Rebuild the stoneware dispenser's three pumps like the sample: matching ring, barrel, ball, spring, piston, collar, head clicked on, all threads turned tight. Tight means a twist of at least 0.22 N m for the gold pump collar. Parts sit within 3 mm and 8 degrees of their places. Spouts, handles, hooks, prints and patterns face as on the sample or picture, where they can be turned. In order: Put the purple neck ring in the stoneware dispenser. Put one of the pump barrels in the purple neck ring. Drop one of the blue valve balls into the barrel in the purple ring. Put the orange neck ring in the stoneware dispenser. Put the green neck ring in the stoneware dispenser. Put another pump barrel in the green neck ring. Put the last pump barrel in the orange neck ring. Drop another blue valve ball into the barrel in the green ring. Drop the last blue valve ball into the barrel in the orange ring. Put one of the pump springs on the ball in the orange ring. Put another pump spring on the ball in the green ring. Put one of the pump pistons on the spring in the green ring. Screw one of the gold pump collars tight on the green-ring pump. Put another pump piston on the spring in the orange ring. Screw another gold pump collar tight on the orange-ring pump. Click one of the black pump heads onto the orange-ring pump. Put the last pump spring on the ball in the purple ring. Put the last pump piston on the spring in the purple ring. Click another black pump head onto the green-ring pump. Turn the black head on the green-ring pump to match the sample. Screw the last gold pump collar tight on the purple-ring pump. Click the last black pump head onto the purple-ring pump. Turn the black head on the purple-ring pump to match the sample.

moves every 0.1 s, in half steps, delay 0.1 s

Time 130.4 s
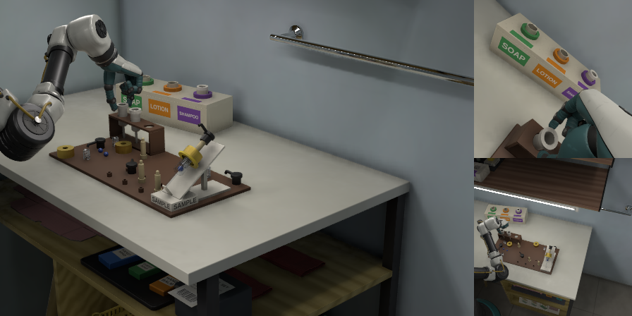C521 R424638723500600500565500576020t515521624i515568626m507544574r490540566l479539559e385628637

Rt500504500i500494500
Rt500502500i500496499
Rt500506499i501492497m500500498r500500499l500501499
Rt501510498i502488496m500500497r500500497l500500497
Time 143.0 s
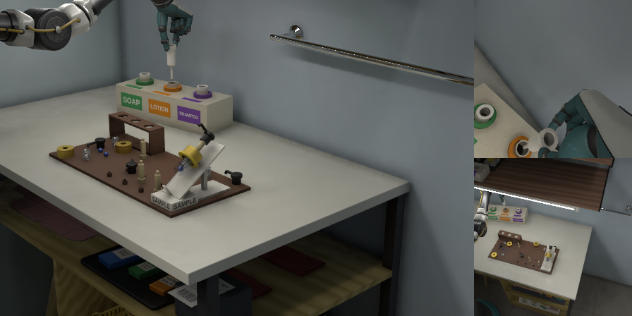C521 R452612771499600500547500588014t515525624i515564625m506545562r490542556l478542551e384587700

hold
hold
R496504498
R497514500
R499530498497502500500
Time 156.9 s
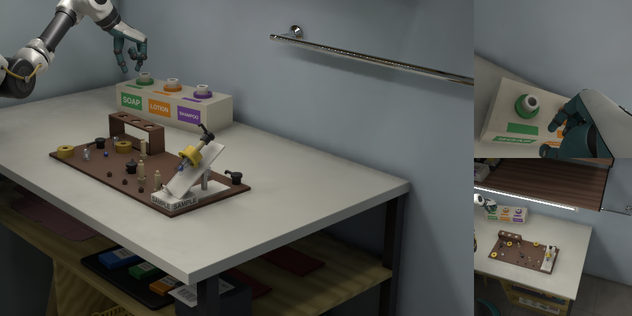C521 R424628770500600501587499549009t515529624i515564625m507544573r490541565l478539559e361616700

R452498394498522501500
R458506389497524500500
R467512388497526500500
R477520388498526501500
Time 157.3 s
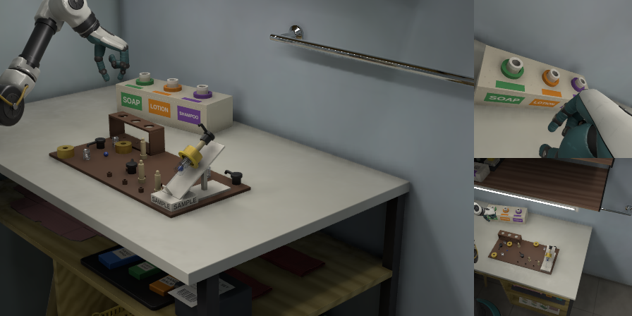C521 R414628747501600500594499534009t515529624i515564625m507544574r490540566l478539559e356629690

R488526390500524500500
R498534390498524501500
R504540390498524501500
R510542393498524501500
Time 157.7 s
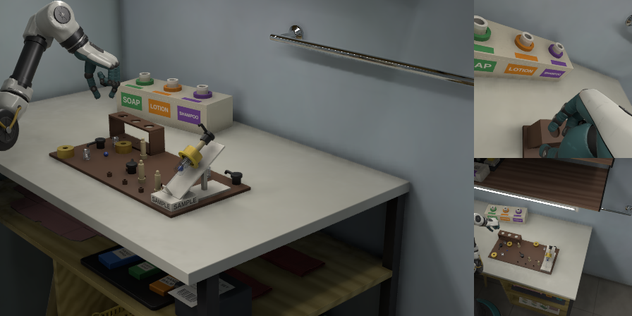C521 R413635725500600501598500518009t515529624i515564625m507544574r490540566l478539559e356639674

R512544394499522498500
R514544398499520498500
R512544399500520500500
R511538410500516500500
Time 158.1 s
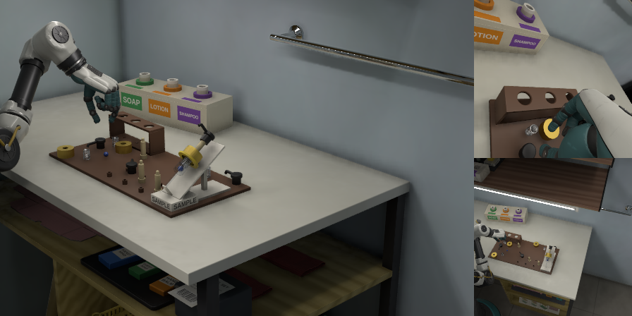C521 R416644704501600500600499503009t515529624i515564625m507544574r490540566l478539559e363643648

R508534427498512501500
R504528455
R500526480
R498516497
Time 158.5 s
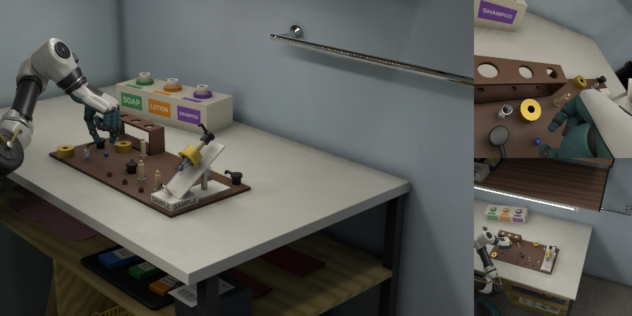C521 R418651691500600500600500496009t515529624i515564625m507544574r490540566l478539559e372636622

hold
hold
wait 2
R500498503
R499498506
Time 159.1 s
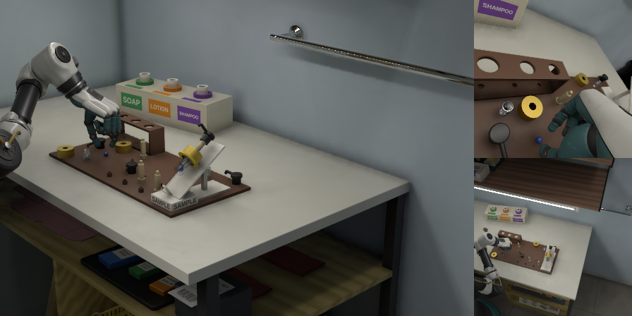C521 R418653691500600500600500496009t515529624i515564625m507544574r490540566l478539559e371636621

hold
hold
hold
R497502500
R497508500
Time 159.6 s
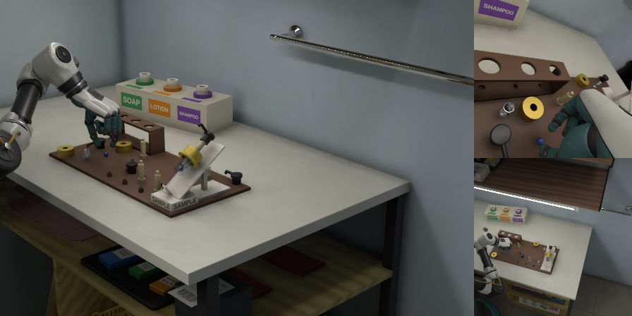C521 R418653691500600500600500496009t515529624i515564625m507544574r490540566l478539559e371637622

R497518500
R497522502
R497520502
R498512501
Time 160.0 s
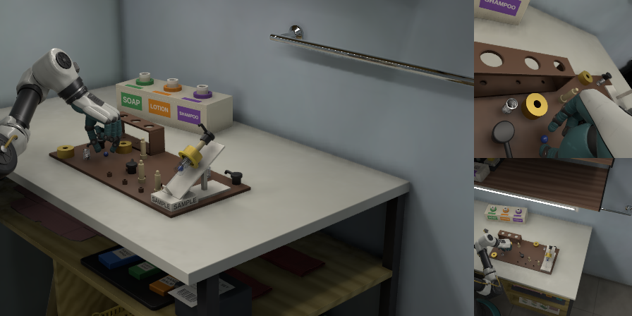C521 R418657692500600500600500496009t515529624i515564625m507544574r490540566l478539559e369638621

R497506500
hold
R498498501
hold
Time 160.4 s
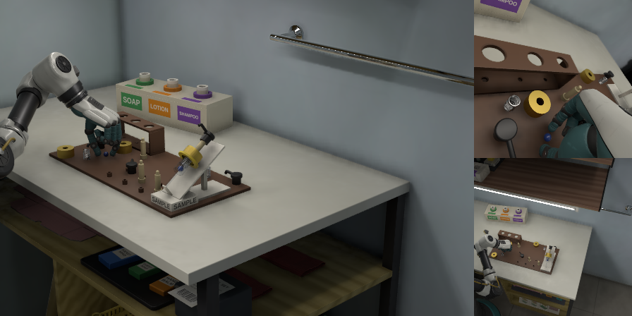C521 R417659691500600500600500496009t515529624i515564625m507544574r490540566l478539559e367639621

hold
Rt500505500i500495500
hold
Rt500505500i501495500
Rt500504500i501494500
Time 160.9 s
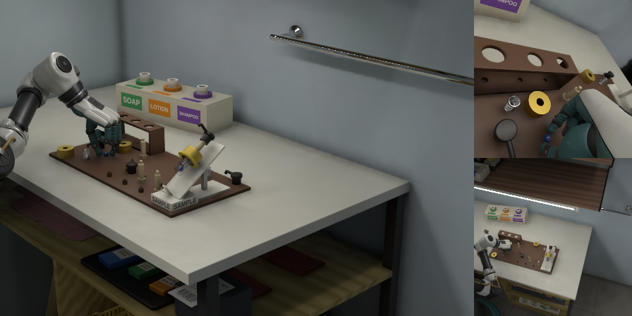C521 R418659692500600500600500496006t515531624i515562626m507544574r490540566l478539559e367639621

Rt500504500
Rt500501500i500499500
Rt500504498i500497498m500500498r500500498l501500499
Rm500500497r500500497l501500498
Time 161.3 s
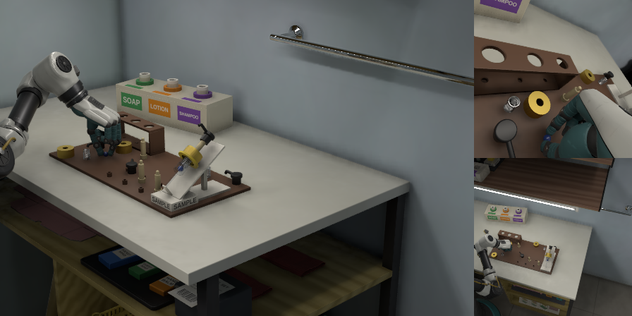C521 R418658692500600500600500496001t515535625i516558626m507544574r490540566l478539559e367639621

Rt501506499i501494499
Rm500500497r500500497l500500498
Ri501494499
Rm500500498
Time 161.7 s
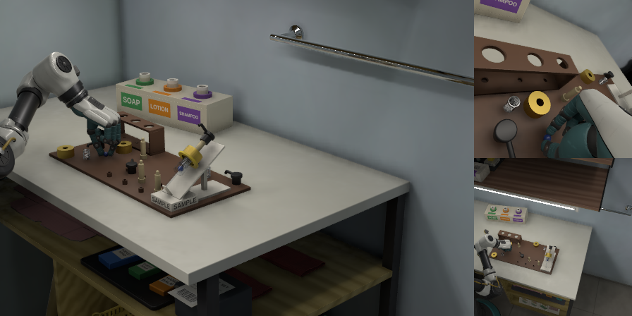C521 R418658692500600500600500496000t515536624i516558626m507544572r490540564l479539557e367639621

hold
hold
hold
R498492501
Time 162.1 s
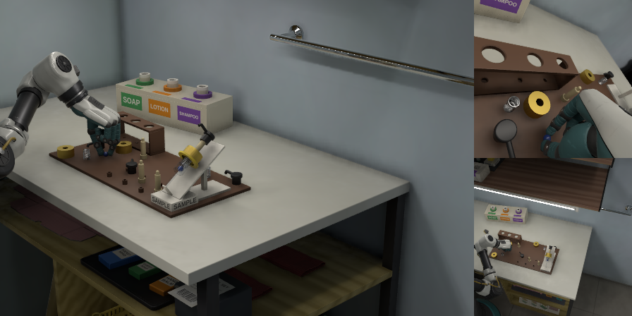C521 R418658692500600500600500496000t515536625i516557626m507544570r491540562l479539556e367638621

R498484501
R498466504
R500448510502498499500
R510434530502494499500
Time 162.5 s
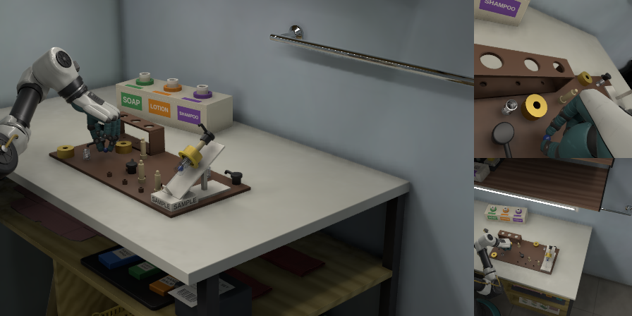C521 R418655692500600500600500496000t515535625i516557626m507544569r491540562l479539556e369638622

R522426553500490500500
R529430573498486501500
R533436585499482498500
R535440588499480498500
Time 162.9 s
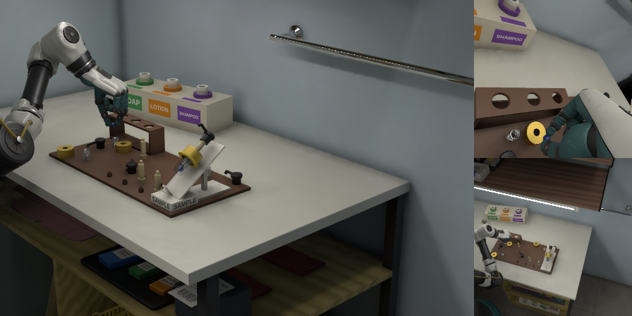C521 R422643700500600500600500502000t515535625i516557626m507544569r491540562l479539556e374637636

R535442588500480500500
R537444590502480499500
R538450591502478499500
R539458593502478499500
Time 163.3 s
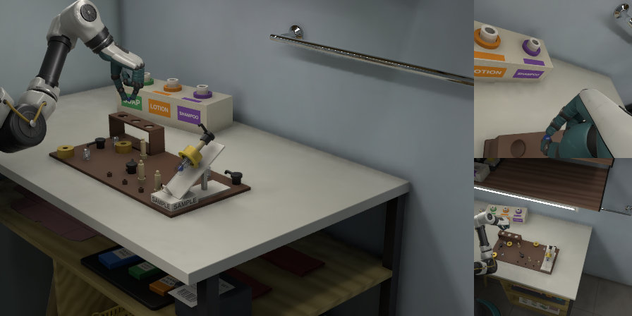C521 R430631720500600500598500517000t515535625i516557626m507544569r491540562l479539556e375634660

R539464596502478499500
R541476599502478499500
R541484599502478499500
R542494601502478499500
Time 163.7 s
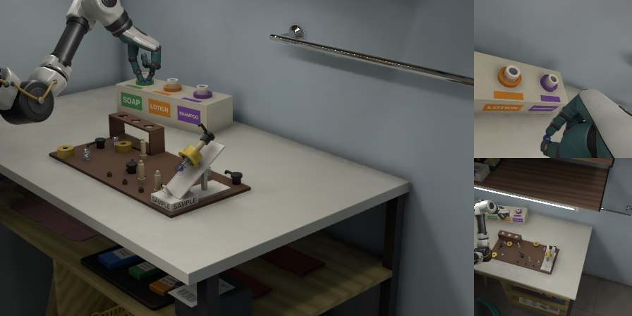C521 R437625737500600500595500531000t515535625i516557626m507544569r491540562l479539556e376625679

R541500599502480499500
R540506597502482499500
R539508593502486496500
R534510579502488496500
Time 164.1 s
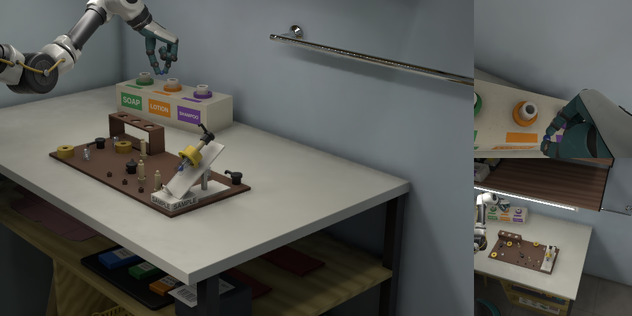C521 R447626760499600499589501545000t515536625i516557626m507544569r491540562l479539556e376612693

R525510561502492499500
R513514535
R505518514
R500516500
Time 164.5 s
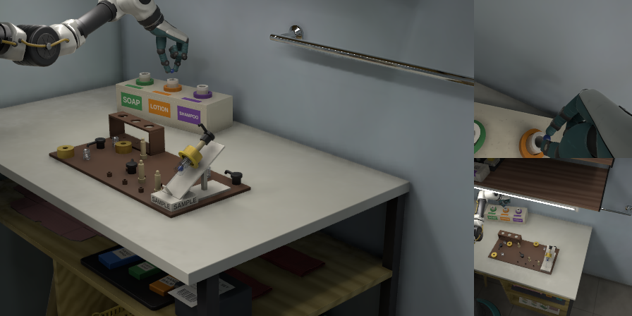C521 R452628771500600500587500549000t515536625i516557626m507544569r491540562l479539556e376597702

R498504497502500499500
hold
hold
hold
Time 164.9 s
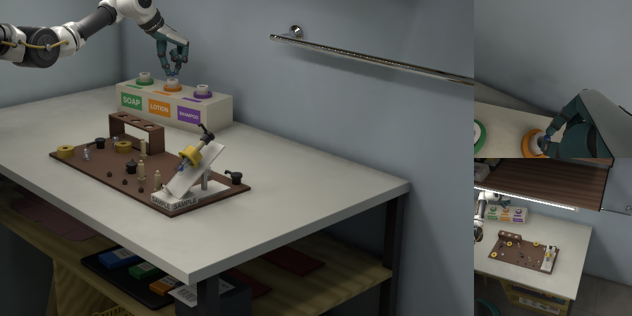C521 R452630771500600500587500550000t515536625i516557626m507544569r491540562l479539556e376598702

hold
hold
R496496495
hold
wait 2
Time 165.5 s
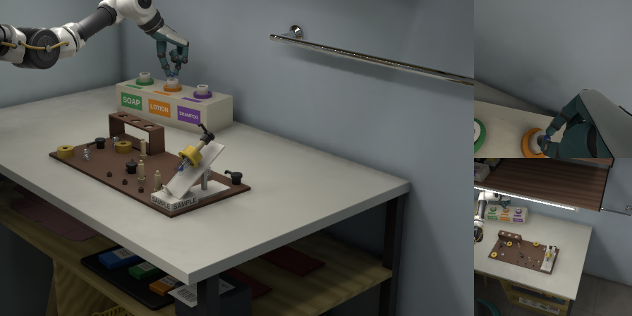C521 R452630771500600500587500549000t515536625i516557626m507544569r491540562l479539556e376599702

R498500497
R498504497
R498506497
R499504498
hold
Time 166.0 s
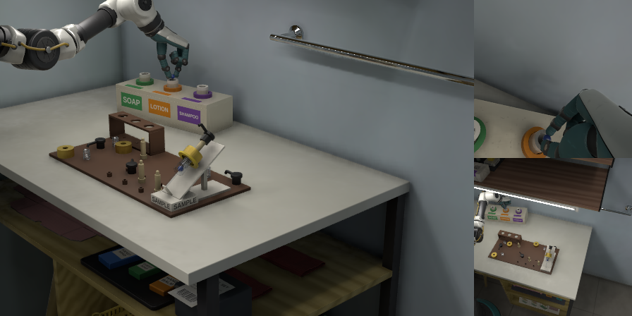C521 R452631771500600500587500549000t515536625i516557626m507544569r491540562l479539556e376599701

hold
R496496498
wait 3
R497494500t500504499i500496499
Rt500501500i500499500
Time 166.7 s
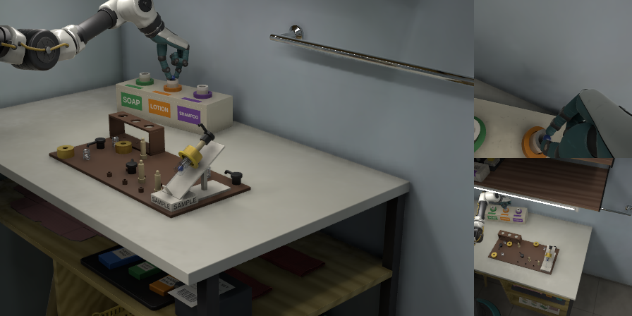C521 R452632771500600500587500549000t515536625i516557626m507544569r491540562l479539556e376599701

R496492498t500499500i500501500
Rt500497500i500503500
R496492498t500495500i499505500
R499488498t500493499i499507499m500500502r500500502l500500502
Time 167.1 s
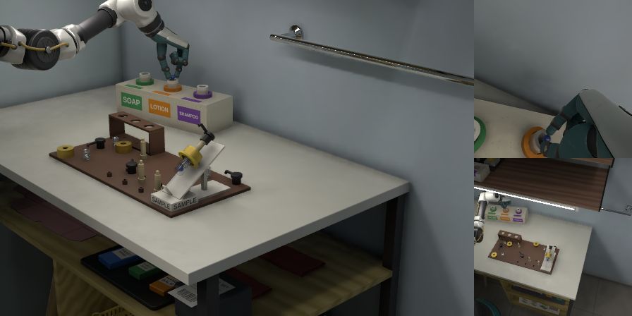C521 R452632771500600500587500549003t515533625i516559626m507544569r491540562l479539556e376599701

R499484498t500496499i499505499m500499503
R498486497m500499503
R496490498i500501500m499500502r500500502l500500502
Rm499500502
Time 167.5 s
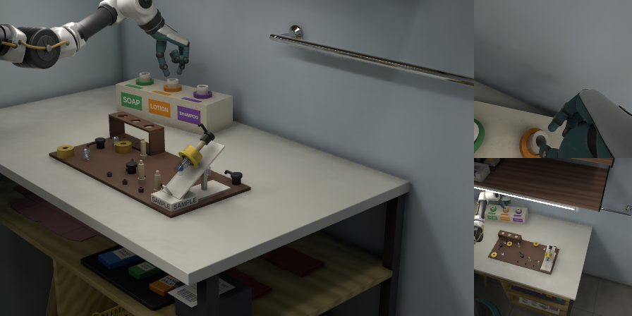C521 R452630771500600500587500549010t515529624i515565625m507543573r491540564l479539558e376598702

hold
Rm500500501r500500501
Rt500501500i500499500
Rt500499501i500501501m500500501
Rt500491502i500512502m499501512
Rt500476502i501525502m499511532
Rt500466499i504533499m498540547
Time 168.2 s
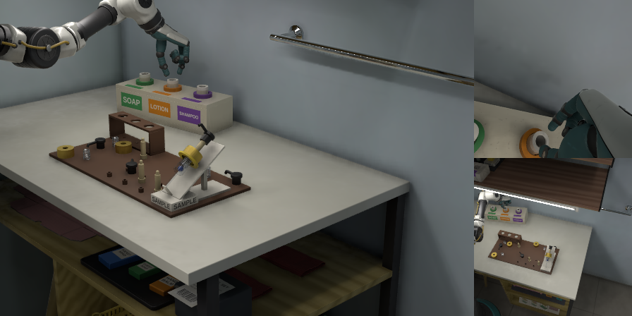C521 R452630771500600500587500549013t515527625i515568627m506543577r491540566l479539560e376598702

Rt500468497i506527497m501560538
Ri505517497m501545519
Ri505508498m502528502
Rm501511499
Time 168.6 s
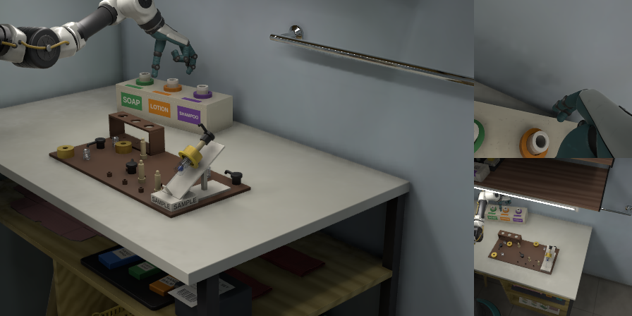C521 R452630771500600500587500549093t515490624i521603625m505595626r491540566l479539560e376598702

hold
hold
R496494488499496498500t500511501i500488501m500488500
R497494475498490497500
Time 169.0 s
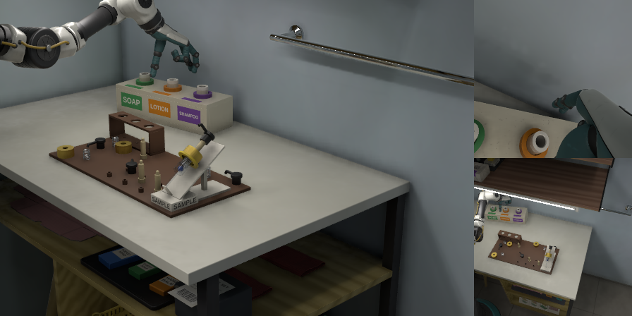C521 R452630771500600500587500549096t515488623i524606624m506606625r491540566l479539560e376598702

R499494461496480495500t500514501i500487500m500488500
R497494452495470494500t500512500i500489500m500488500
R498492450494464492500t500512500i500488500m500488500
R498492450494464492500t500513500i500488500m500488500
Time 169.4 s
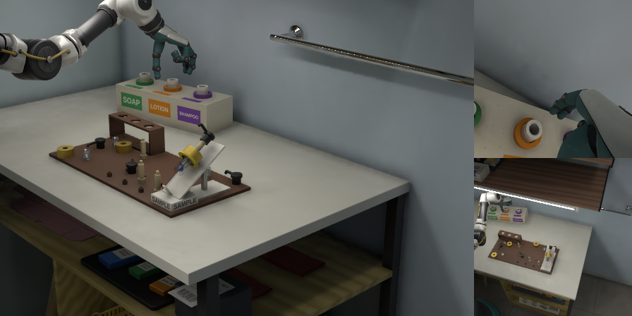C521 R453629766503600499582499557076t515501624i524592625m506593625r491540566l479539560e378606696

R498492450494464492500t500512500i500489500m500488500
R498492450495466494500t500510500i500489500m500488500
R496492458496474495500t500508500i500495500m500495500
R496492468498482497500t500502500i500496500m500496500
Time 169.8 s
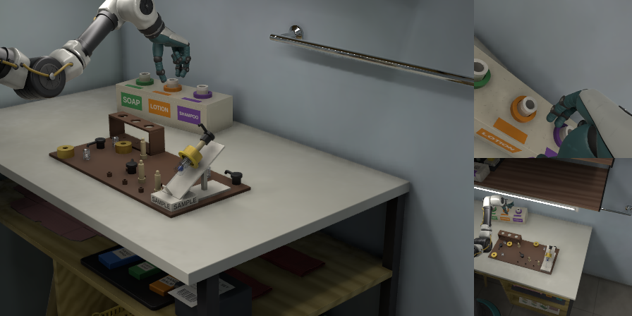C521 R453628754510599496563497578042t515518625i524575626m506575625r491540566l479539560e382613685

R497496482t500503500i500498500m500498500
R497496492t500502499i500497499m500497499r499500499l500500499
R497496500t500502500i500499500m500499500r499500500l501500500
hold
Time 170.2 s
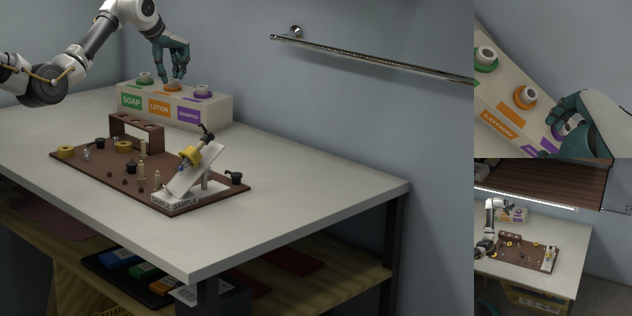C521 R453628750512599496556497583033t515523624i524570625m506571625r490540565l478539559e384615680

Rr500500501l500500501
B500500496
B500500486
B500500471
B500500455
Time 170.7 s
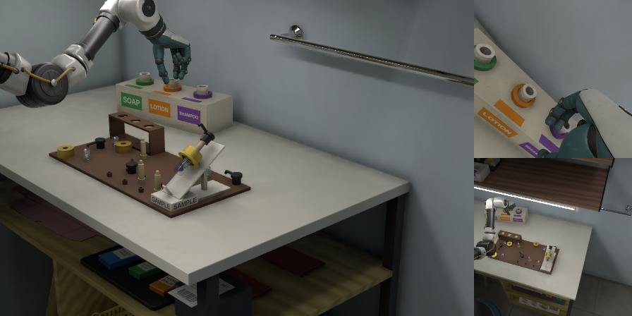C521 R454628748512599495558497582033t515523625i524571625m506571625r490540566l478539560e385615679

B500500443
B500500433
B500500427
B500500425
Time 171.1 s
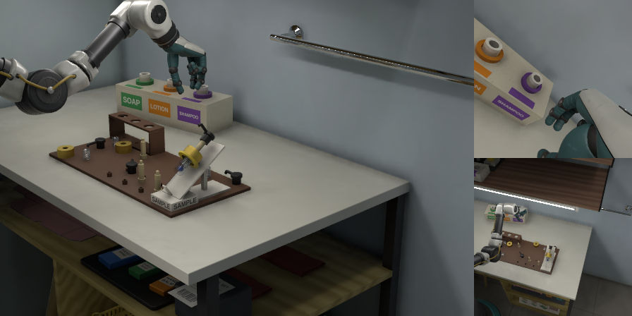C521 R467628720511599494570497572033t515523625i524571625m506571625r490540566l478539560e388615663

B500500426
B500500431
B500500440
B500500452
